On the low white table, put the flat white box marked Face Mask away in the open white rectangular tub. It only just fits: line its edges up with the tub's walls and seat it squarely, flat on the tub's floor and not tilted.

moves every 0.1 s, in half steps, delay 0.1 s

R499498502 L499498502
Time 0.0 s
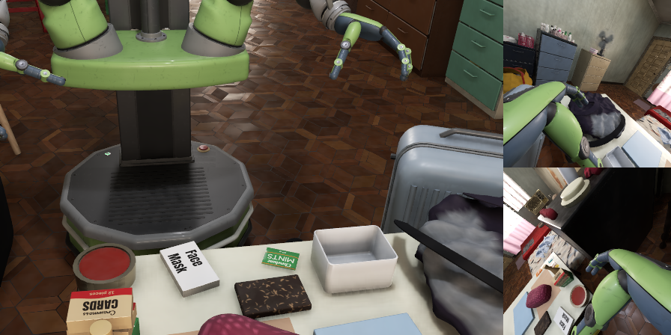C531 R407602464580549464443541429118t515472641i523610644m506610644e352492558 L562594501501559419401510507118t515527641i523390644m506390644e538490605

Lt500501499i500498499
Lt500507496i500491495m500495497
Lt500514492i500483489m500488493
Lt500519487i500483487m500486490
Lt500515488i500487490m500486489
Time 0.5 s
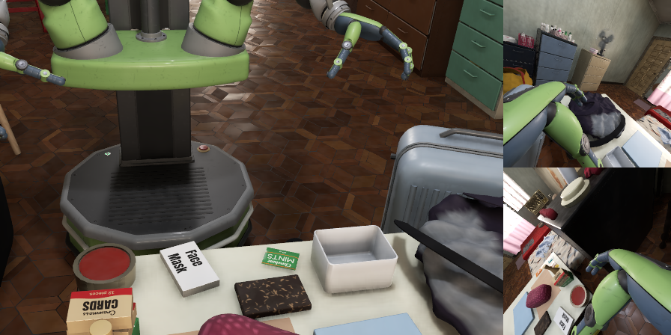C531 R407602464580549464443541429118t515472641i523610644m506610644e352492558 L562594501501559420401510507118t515535637i523381638m506384640e538490605

Li500491493m500490491
Lt500504495m500491493
Li500498498
Lt500501500i500501501m500499500
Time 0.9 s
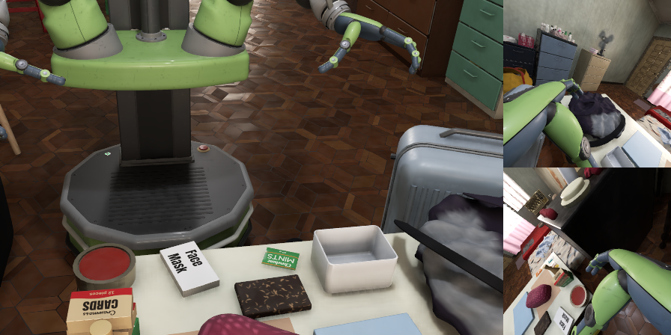C531 R407602464580549464443541429118t515472641i523610644m506610644e352492558 L562594502501559420401510507118t515550625i523366627m506369628e538490605

L489500492501504498500t500495506i500507506m500506506
L470504476504510498500t500489511i500512510m500511510
L442512454508518496500t500489509i500512509m500512509
L419520435512524496500i500502501m500501500
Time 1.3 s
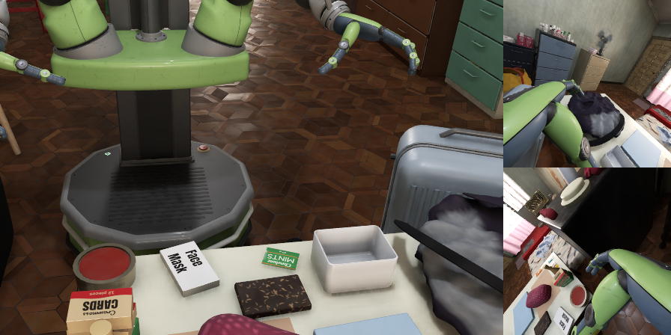C531 R407602464580549464443541429118t515472641i523610644m506610644e352492558 L561594500500560420401511509118t515545631i523372633m506372633e538490604

L402528420513530495500t500495502i500505501m500503500
L393534412516532494500t500501499i500503502m500503502
L392540411516534494500t500500501i500503503m500504503
L393542412516534494500i500502502m500503503
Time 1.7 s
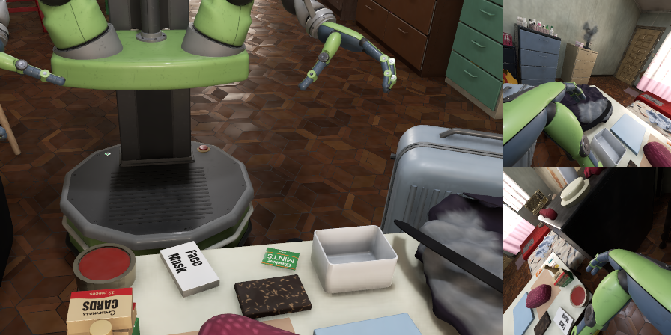C531 R407602464580549464443541429118t515472641i523610644m506610644e352492558 L546599489490566425404512524118t515537635i523380637m506379636e538493595

L392546413516534494500t500499500
L394550415515534493500t500498500m500499500
L395556416515534493500t500500499m500500501
L398560415515534493500
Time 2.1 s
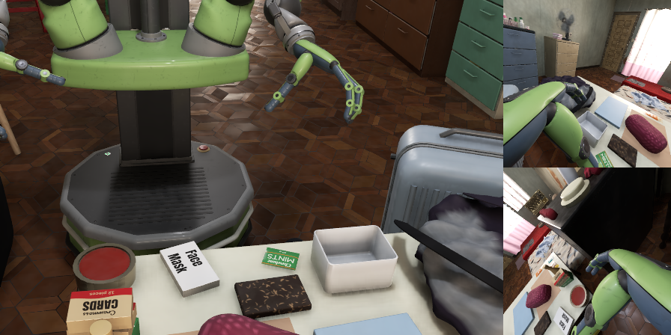C531 R407602464580549464443541429118t515472641i523610644m506610644e352492558 L528607475479573435410512542118t515536636i523382639m506381639e536498581

L400564416516534494500
L400568416516534494500m500501500
L403572419516534494500t500501500
L404574422516534494500
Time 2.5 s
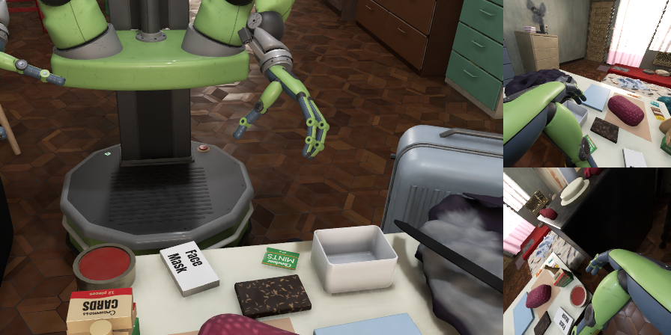C531 R407602464580549464443541429118t515472641i523610644m506610644e352492558 L512617462470579446420511560118t515535637i523382639m506381640e531505565

L405580423515532493500
L407584424515532493500
L410590426515532493500
L416594428516534494500
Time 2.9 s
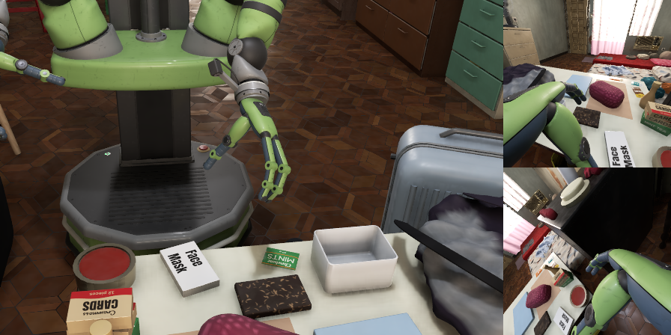C531 R407602464580549464443541429118t515472641i523610644m506610644e352492558 L496631450465585460433507574118t515536637i523382639m506382639e524515551

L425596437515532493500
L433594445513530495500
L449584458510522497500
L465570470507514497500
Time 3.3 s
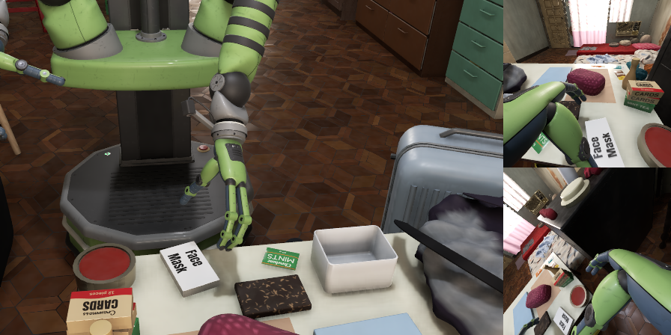C531 R407602464580549464443541429118t515472641i523610644m506610644e352492558 L483646440462589475448502585118t515536637i523382639m506382639e514528538

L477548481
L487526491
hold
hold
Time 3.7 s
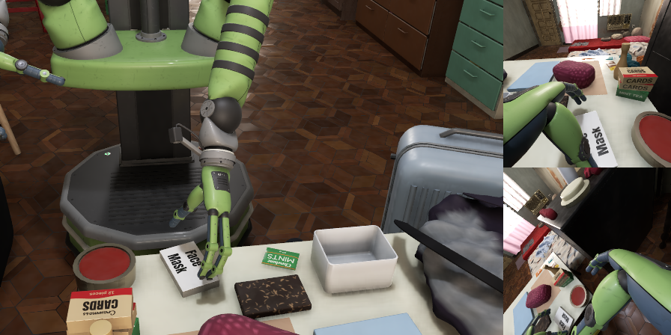C531 R407602464580549464443541429118t515472641i523610644m506610644e352492558 L478656436461590480453500588118t515536637i523382639m506382639e509537533

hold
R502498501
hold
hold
